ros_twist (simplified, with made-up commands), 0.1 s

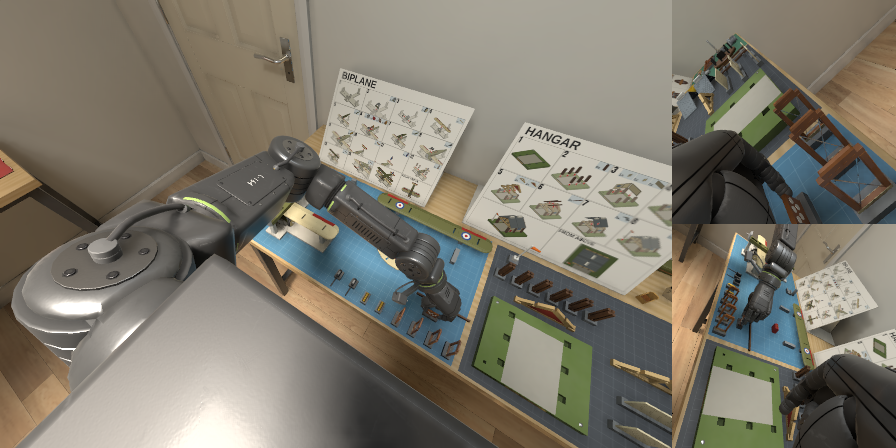R 300 -449 1043, 0 0 -100, 50 86 0, 28, tips 12 12 105, 13 67 105, 5 37 62, -9 34 55, -18 33 50. L 359 -81 831, 0 0 -100, 1 100 0, 12, tips 13 -22 104, 13 -56 105, 6 -37 58, -8 -34 52, -17 -33 47. Base. Head 32 56. Camera 112 35 1429, 47 30 -83, 54 -84 0

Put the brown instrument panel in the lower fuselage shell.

right_twist: {linear: {x: 0.000, y: 0.000, z: 0.000}, angular: {x: 0.00, y: 0.00, z: 0.00}}
right_gripper: {position: 0.028}
right_thumb: {thumb_x: 0.000, thumb_y: 0.000, thumb_z: 0.000}
right_index: {index_x: 0.000, index_y: 0.000, index_z: 0.000}
right_middle: {middle_x: 0.000, middle_y: 0.000, middle_z: 0.000}
right_ring: {ring_x: 0.000, ring_y: 0.000, ring_z: 0.000}
right_little: {little_x: 0.000, little_y: 0.000, little_z: 0.000}
left_twist: {linear: {x: -0.001, y: 0.001, z: 0.045}, angular: {x: 0.00, y: 0.00, z: 0.00}}
left_gripper: {position: 0.000}
left_thumb: {thumb_x: 0.000, thumb_y: 0.000, thumb_z: 0.000}
left_index: {index_x: 0.000, index_y: 0.000, index_z: 0.000}
left_middle: {middle_x: 0.000, middle_y: 0.000, middle_z: 0.000}
left_ring: {ring_x: 0.000, ring_y: 0.000, ring_z: 0.000}
left_little: {little_x: -0.007, little_y: 0.000, little_z: -0.011}
cmd_vel: {linear: {x: 0.000, y: 0.000}, angular: {z: 0.00}}
head: {pan: 0.00, tilt: 0.00}
